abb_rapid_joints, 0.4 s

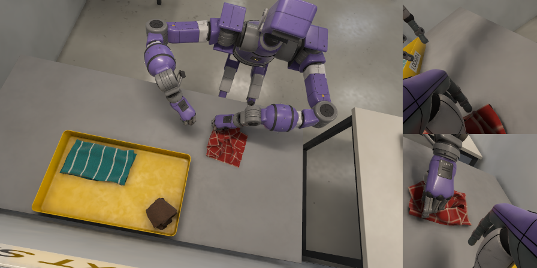R joints 120 76 -72 105 109 -70 -29, 497 -282 927, 0 0 -100, 55 84 0, 28, tips 14 17 125, 15 77 126, 6 44 74, -10 40 66. L joints 123 19 -94 101 91 -49 -5, 453 -118 829, 0 0 -100, -7 100 0, 25, tips 15 -19 125, 15 -74 125, 6 -43 74, -10 -40 66. Torso joints 292. Base. Camera 939 -240 1882, -38 4 -93, -20 97 12
T_ROB_R: MoveAbsJ [119.6,75.6,-72.0,104.5,109.5,-70.1,-29.0], vmax, fine, tool0;
T_ROB_R: g_MoveTo 27.9;
T_ROB_R: Set_thumb [14.4,17.2,124.7];
T_ROB_R: Set_index [15.0,76.6,125.7];
T_ROB_R: Set_middle [6.3,43.6,74.2];
T_ROB_R: Set_ring [-10.1,40.2,66.1];
T_ROB_L: MoveAbsJ [123.2,19.2,-94.3,101.1,90.8,-48.5,-5.5], vmax, fine, tool0;
T_ROB_L: g_MoveTo 24.7;
T_ROB_L: Set_thumb [15.1,-19.1,124.5];
T_ROB_L: Set_index [15.2,-74.4,125.4];
T_ROB_L: Set_middle [6.5,-43.1,74.0];
T_ROB_L: Set_ring [-9.8,-40.3,65.9];
Set_torso [291.5];
Set_base [0.0,0.0,0.0];

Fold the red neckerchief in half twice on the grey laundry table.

T_ROB_R: g_MoveTo 28.1;
T_ROB_R: Set_thumb [14.6,17.2,124.7];
T_ROB_R: Set_index [14.9,76.4,125.8];
T_ROB_R: Set_middle [6.3,43.5,73.9];
T_ROB_R: Set_ring [-10.3,40.7,66.2];
T_ROB_L: g_MoveTo 12.2;
T_ROB_L: Set_thumb [15.2,-27.9,124.6];
T_ROB_L: Set_index [15.3,-65.5,125.5];
T_ROB_L: Set_middle [6.5,-43.1,74.1];
T_ROB_L: Set_ring [-9.8,-40.2,66.5];
Set_base [0.0,-0.2,0.0];
